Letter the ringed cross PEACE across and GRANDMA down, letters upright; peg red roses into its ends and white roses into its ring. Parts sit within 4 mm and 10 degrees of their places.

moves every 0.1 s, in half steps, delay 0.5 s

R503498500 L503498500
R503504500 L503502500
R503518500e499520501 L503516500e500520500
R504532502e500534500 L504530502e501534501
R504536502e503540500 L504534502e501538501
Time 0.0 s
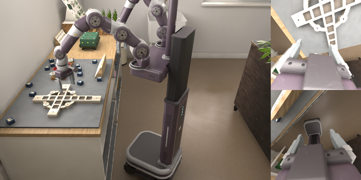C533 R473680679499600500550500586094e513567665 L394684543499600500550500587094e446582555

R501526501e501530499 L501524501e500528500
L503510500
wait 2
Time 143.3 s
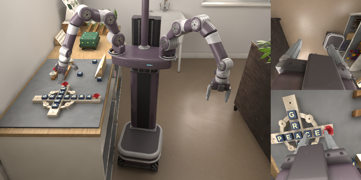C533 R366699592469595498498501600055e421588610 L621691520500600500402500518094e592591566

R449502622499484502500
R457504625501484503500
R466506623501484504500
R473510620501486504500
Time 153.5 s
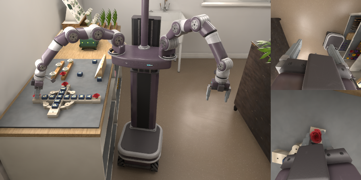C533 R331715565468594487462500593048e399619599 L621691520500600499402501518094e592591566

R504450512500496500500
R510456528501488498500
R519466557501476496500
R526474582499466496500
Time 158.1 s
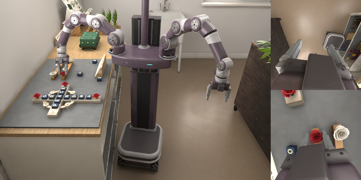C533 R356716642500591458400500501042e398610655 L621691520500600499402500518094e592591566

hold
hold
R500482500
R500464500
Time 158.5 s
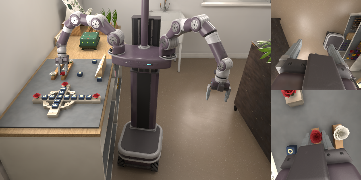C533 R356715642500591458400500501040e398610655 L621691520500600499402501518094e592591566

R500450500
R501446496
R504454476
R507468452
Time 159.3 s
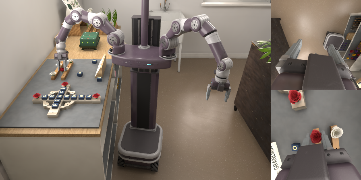C533 R356705641500591458400500501037e401603654 L621691520500600499402501518094e592591566

R517494377
R515496377
R515496377
R515498377
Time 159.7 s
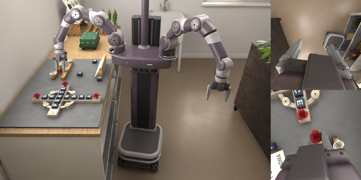C533 R359701623500591458400500501037e403597645 L621691520501600499402501518094e592591566

R516498375
R514498374
R514498374
R515502377
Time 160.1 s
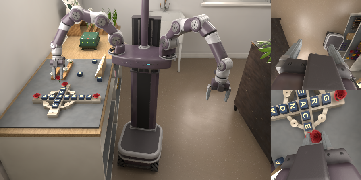C533 R362700596500591458400500501037e405594629 L621691520500600499402501518094e592591566

R514502376
R514504376
R514506380
R513508391
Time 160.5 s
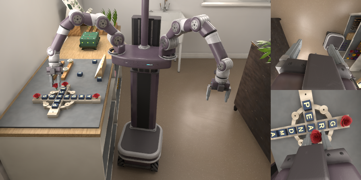C533 R365700569500591458400500501037e407596613 L621691520500600499402501518094e592591566

R509514415499502502500
R507518441
R504514470
R501508492
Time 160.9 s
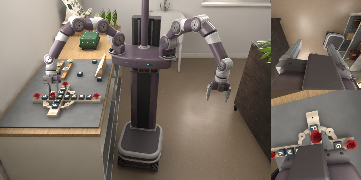C533 R368701543500591458400501501037e410601598 L621691520500600499402501518094e592591566

R497504501
R499500504498500499500
R499498502
hold
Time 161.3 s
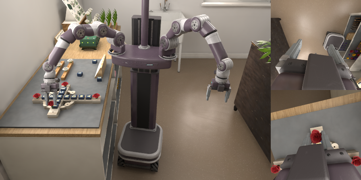C533 R371705526500591459400500501037e412609587 L621691520500600500402500518094e592591566

R499500502
R498506499499500502500
R499510497501500504500
R500508500
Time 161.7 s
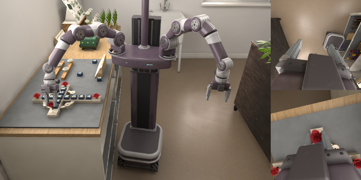C533 R370705526500591458400500501037e412611587 L621691520500600499402500518094e592591566

hold
R499498502
hold
hold
hold
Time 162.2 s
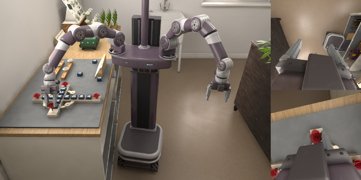C533 R370707525498591458400499501037e411612586 L621691520500600499402500518094e592591566

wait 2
R501504504
R503508505
R501510503
R501508498
R501508498
R499508502
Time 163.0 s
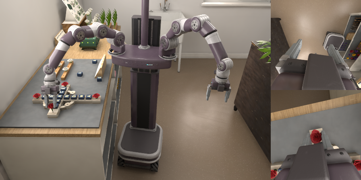C533 R370707525498591458400498501037e411612586 L621691520500600499402500518094e592591566

hold
hold
R501498503
hold
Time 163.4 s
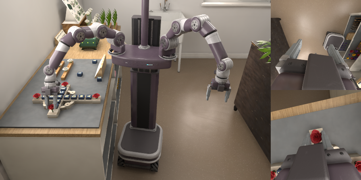C533 R370710525498591458400498501037e411614586 L621691520500600499402500518094e592591566

hold
hold
R501506503
R501516503
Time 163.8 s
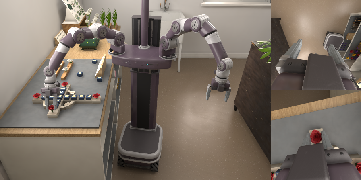C533 R370711525498591458400498501037e411615585 L621691520500600499402500518094e592591566

R501520503
R501518503500500500519
hold
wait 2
R499494502
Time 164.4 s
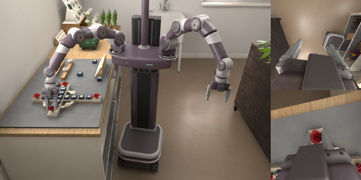C533 R370713525498591458400498501037e411616585 L621691520500600499402500518094e592591566

R499474502
R500454506
R498448520500504500500
R494452538503510499500
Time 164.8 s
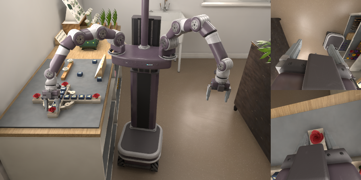C533 R370715525498591458400498501056e410618585 L621691520500600499402500518094e592591566

R485464571505520497500
R479474601508526496500
R475484620508532494500
R473492628508536494500
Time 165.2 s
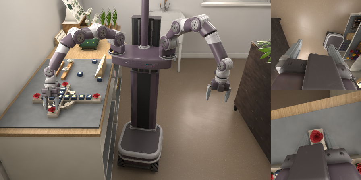C533 R370710525498591458400498501056e411614586 L621691520500600500402501518094e592591566

R472498630508536496500
R474500630507536498500
R474500630507538498500
R473500632507538498500
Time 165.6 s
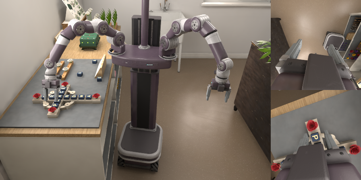C533 R367703539494592461401499515056e411603593 L621691520500600500402500518094e592591566

R473500632507538498500
R473500632504538499500
R473500632504538501500
R473502632504538501500
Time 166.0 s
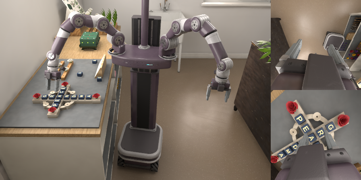C533 R361702566487594468408501540056e409596606 L621691520500600499402500518094e592591566

R474502630504538501500
R473500632503538503500
R471500632503538505500
R471500632501536504500
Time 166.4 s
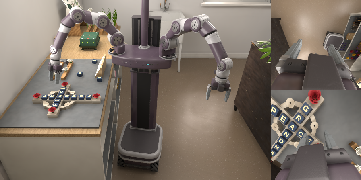C533 R355702593480595475423501563056e408593619 L621691520500600500402500518094e592591566

R474502630501536504500
R472502630500538506500
R471500632500538506500
R471502632497538508500
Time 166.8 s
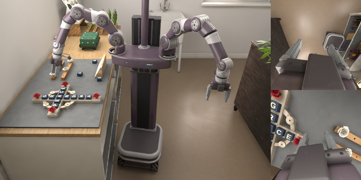C533 R349702621473595483443499582056e406592633 L621691520500600500402500518094e592591566

R473502626497536508500
R476504618497534508500
R479506594499526508500
R485508571500520506500
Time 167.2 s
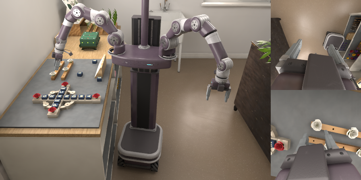C533 R343702648466594490467498594056e405594646 L621691520500600499402500518094e592591566

R491506539
R498506514499504502500
R500504500
hold
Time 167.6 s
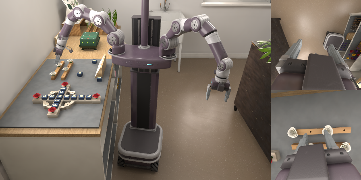C533 R338703675461592497492500600056e405599659 L621691520500600499402500518094e592591566

hold
hold
R500518500
R500536500
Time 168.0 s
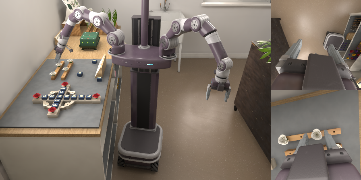C533 R336704684458591500501501600056e404603664 L621691520500600499402500518094e592591566

R500548500
R500546500502500501497
R502530501
R502510501500500500497
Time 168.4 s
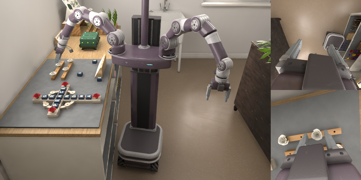C533 R336705684458591500501500600056e404603664 L621691520500600499402501518094e592591566

hold
R500498500500500500497
hold
R500498500500500500497
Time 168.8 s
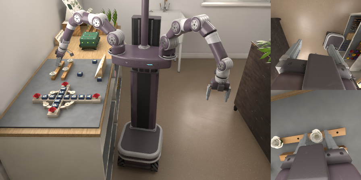C533 R335714684458591500501500600053e402610665 L621691520500600499402501518094e592591566

R502498501
R502498501500500500497
hold
hold
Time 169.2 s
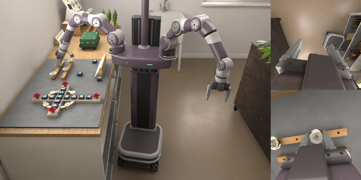C533 R335715684458591500501500600047e402611665 L621691520500600499402500518094e592591566

hold
R502498501500500500497
R502498501500500500496
hold
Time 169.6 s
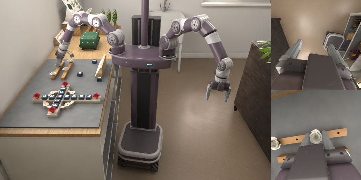C533 R335715684458591500501500600042e402611665 L621691520500600499402501518094e592591566

R500500500
hold
R500496500
R500482500
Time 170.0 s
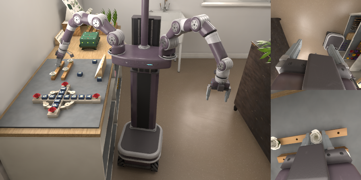C533 R335715684458591500501500600039e402611665 L621691520500600499402501518094e592591566

R500466500
R503452499
R503444497
R504444482
